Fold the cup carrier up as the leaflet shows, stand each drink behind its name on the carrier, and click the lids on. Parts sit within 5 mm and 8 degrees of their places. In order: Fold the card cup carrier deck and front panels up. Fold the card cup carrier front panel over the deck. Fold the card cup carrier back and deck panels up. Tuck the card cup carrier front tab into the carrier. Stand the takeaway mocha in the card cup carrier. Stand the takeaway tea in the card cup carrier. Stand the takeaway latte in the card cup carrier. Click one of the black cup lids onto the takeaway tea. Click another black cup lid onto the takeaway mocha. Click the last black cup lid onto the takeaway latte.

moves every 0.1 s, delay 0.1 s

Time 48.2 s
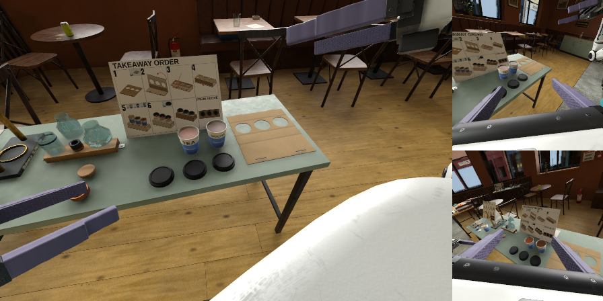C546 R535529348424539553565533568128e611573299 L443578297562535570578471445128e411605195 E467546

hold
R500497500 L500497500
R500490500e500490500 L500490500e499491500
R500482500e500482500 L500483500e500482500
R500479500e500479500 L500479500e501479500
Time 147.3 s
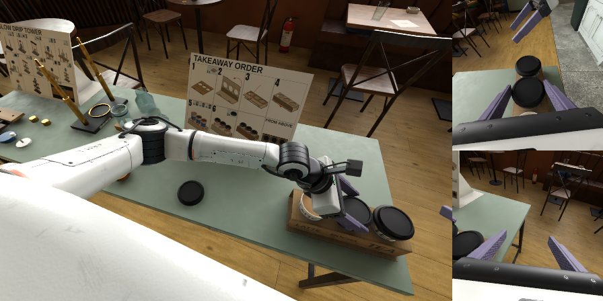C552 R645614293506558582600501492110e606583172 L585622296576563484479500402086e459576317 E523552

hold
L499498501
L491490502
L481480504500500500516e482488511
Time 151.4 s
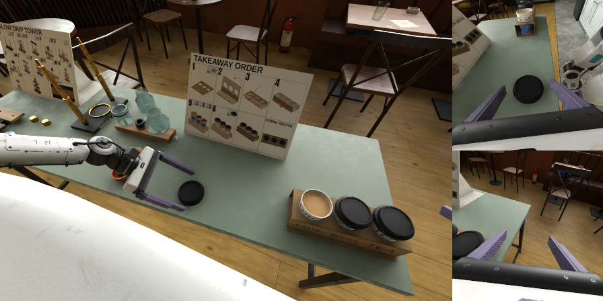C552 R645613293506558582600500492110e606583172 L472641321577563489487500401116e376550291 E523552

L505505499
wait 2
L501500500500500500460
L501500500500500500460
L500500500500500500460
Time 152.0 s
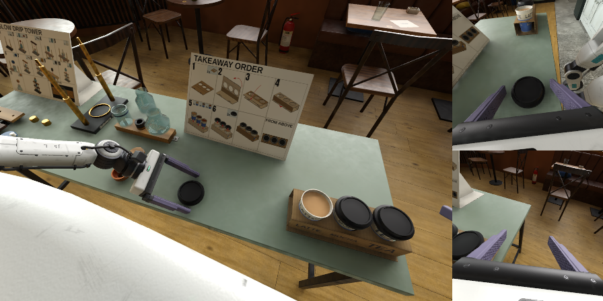C552 R645613293506558582600500492110e606583172 L474644320577563490487500401116e377552292 E523552

hold
L500500500500500500468
hold
hold
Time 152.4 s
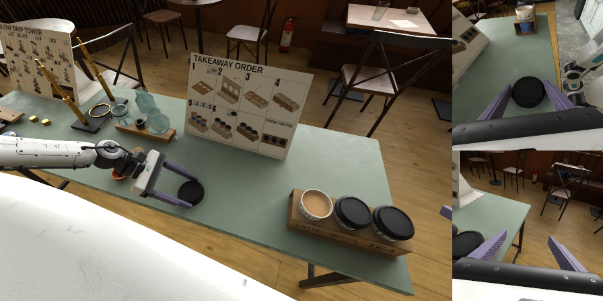C552 R645613293506558582600501492110e606583172 L474644320577563489487500401085e377552292 E523552

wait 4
L502486500
L507472499
L521472496
L538479492500501499500e507502511
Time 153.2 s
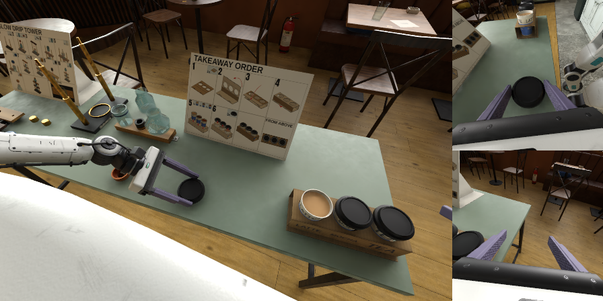C552 R645613293506558582600500492110e606583172 L476638320577563490487500401085e376549291 E523552

L547483492
L549485494500501500500
L549488495500502500500
L549489498
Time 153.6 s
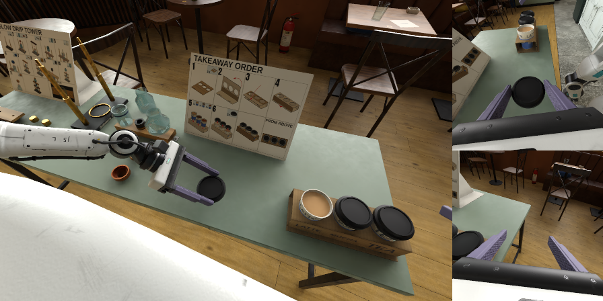C552 R645614293506558582600500492110e606583172 L494630317577563488485500401085e381552298 E523552

L549488497499501500500
L549486495
L548485492500501500500
L547484489
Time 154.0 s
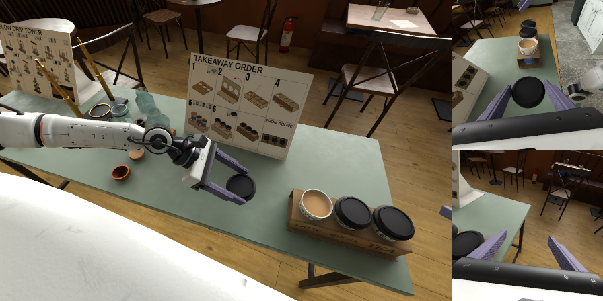C552 R645614293506558581600500492110e606583172 L516624315576563486483499401085e395559310 E523552

L545482486500501500500
L545480484e538505519
L544480484500501499500e540504517
L544482485e542503515
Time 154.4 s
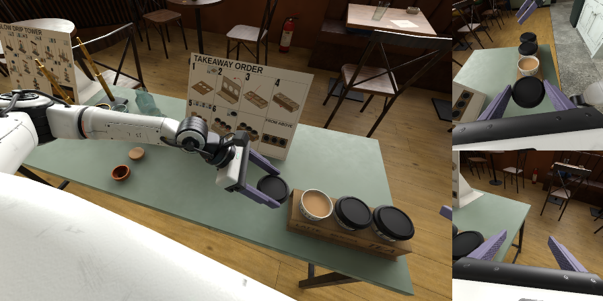C552 R645614293506558581600500492110e606583172 L537617309576563485481500402085e411562319 E523552

L545483487500501500500e545504512
L545484490500501500500e546504509
L538487492e538502506
L527491495e528499504
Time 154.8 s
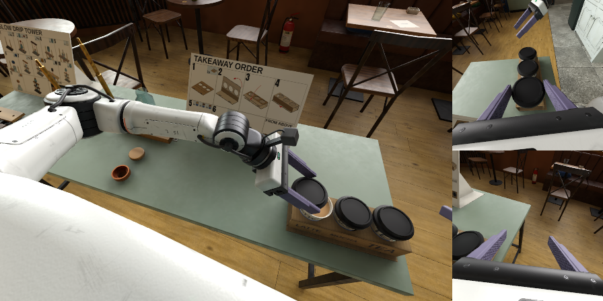C552 R645614293506558581600500492110e606583172 L556609303576563483479499402085e431563324 E523552

L514495497e514498502
Le504500500
hold
L499500501500501500500
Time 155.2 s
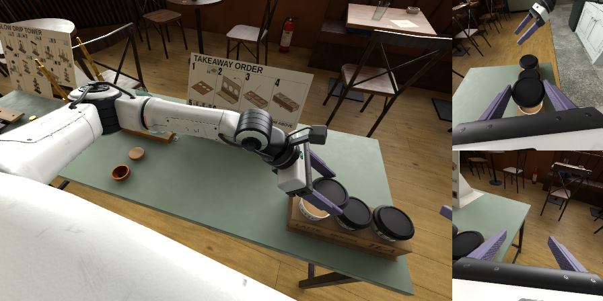C552 R645613293506558582600500492110e606583172 L564607301576563484479500402085e439563325 E523552

hold
L500500500
L500502500
L499512500
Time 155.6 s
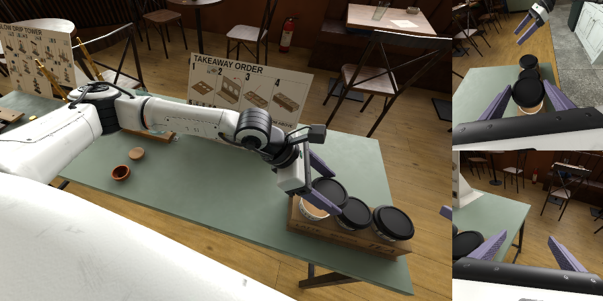C552 R645614293506558582600500492110e606583172 L564607302576563483478500402085e439563325 E523552

L498522501
L497524501
L497523502
L499519501
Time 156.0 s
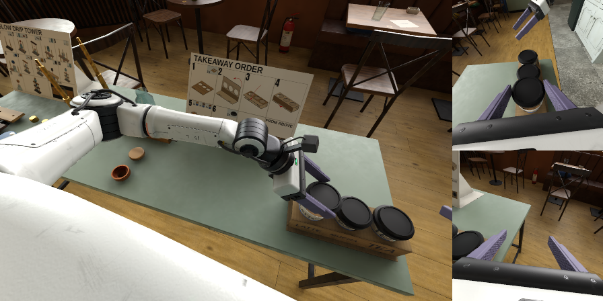C552 R645614293506558582600501492110e606583172 L563614302576563483478500402085e438566324 E523552

L500515500
L500512499
L500509500
L500509501
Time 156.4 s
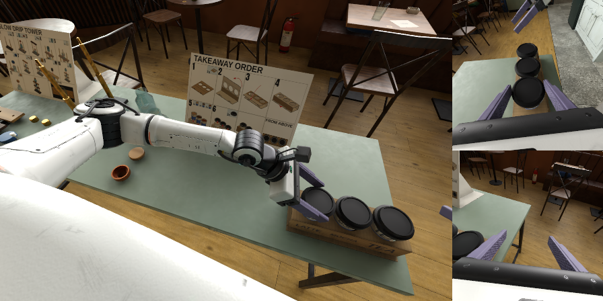C552 R645614293506558582600501492110e606583172 L563621302576563483478500402085e438570322 E523552

L499510500
L499511501
hold
L500510501
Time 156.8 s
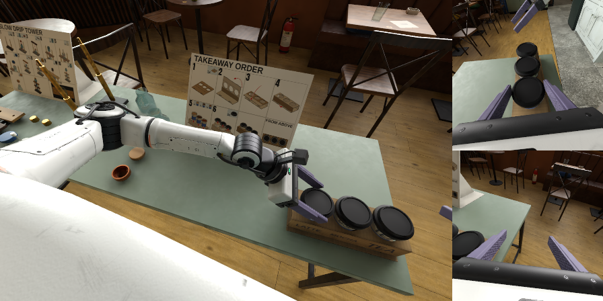C552 R645613293506557582600500492110e606583172 L563622302577562483478500402085e437571322 E523552

hold
hold
L500503501500499502515
L500498501
L500497501
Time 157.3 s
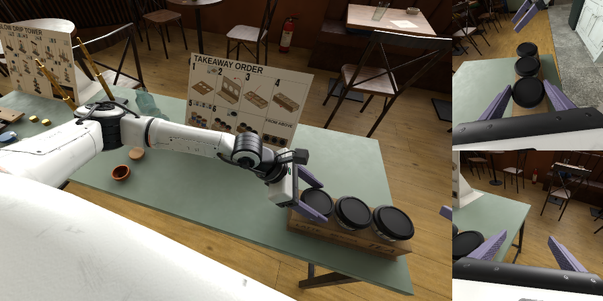C552 R645614293506558582600501492110e606583172 L563622302576563483479500402085e437571322 E523552

hold
hold
L498498500
L492491501
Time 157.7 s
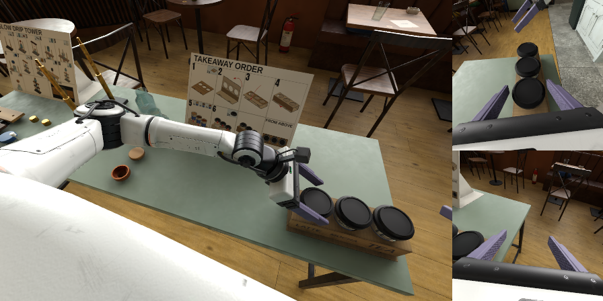C552 R645613293506558582600501492110e606583172 L563621302576563483479500402100e437570322 E523552

L484483503
L478474505
L474468506e474476505
L475464506
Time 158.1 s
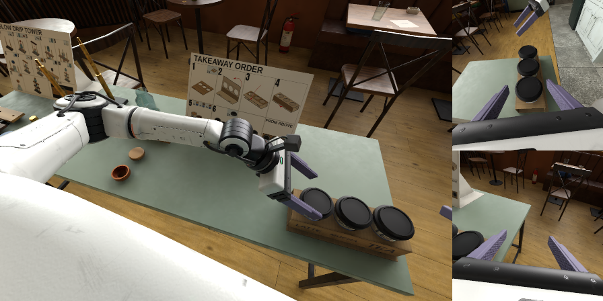C552 R645613293506558582600500492110e606583172 L555612304576563484479500402100e431566323 E523552

L479462507
L481462506
L483463505
L486470502
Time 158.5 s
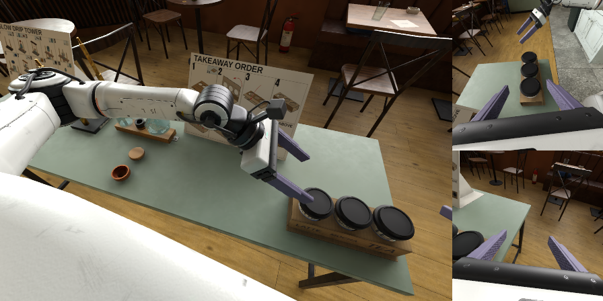C552 R645613293506557582600501492110e606583172 L545595307576563484479500402100e420556324 E523552

L489479499
L494489498
hold
hold
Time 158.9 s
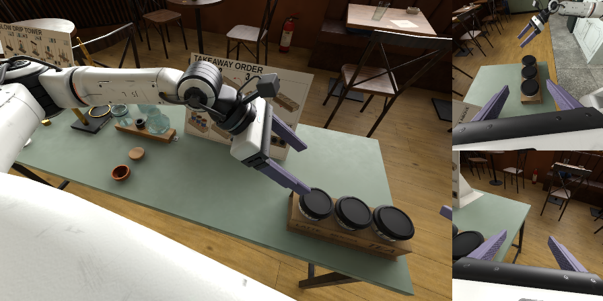C552 R645613293506558582600501492110e606583172 L542588307576563484479500402100e416551324 E523552

hold
hold
hold
hold
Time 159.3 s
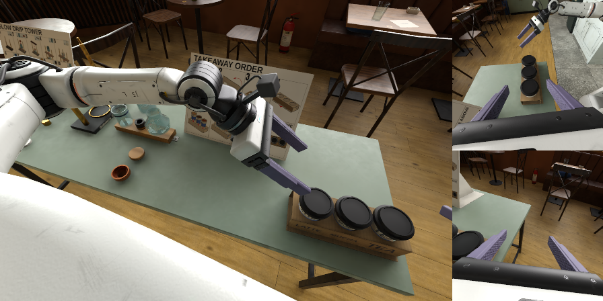C552 R645613293506558582600501492110e606583172 L542588307576563483479500402100e416551324 E523552

hold
hold
hold
hold
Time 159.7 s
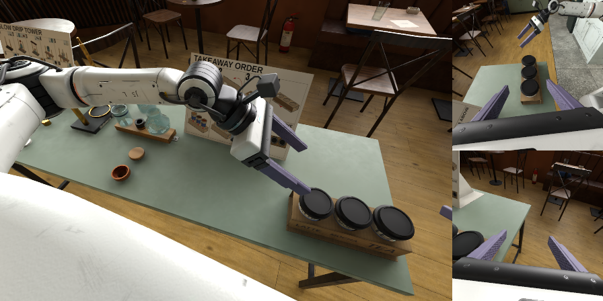C552 R645613293506558582600501492110e606583172 L542588307576563483479500402100e416551324 E523552

done
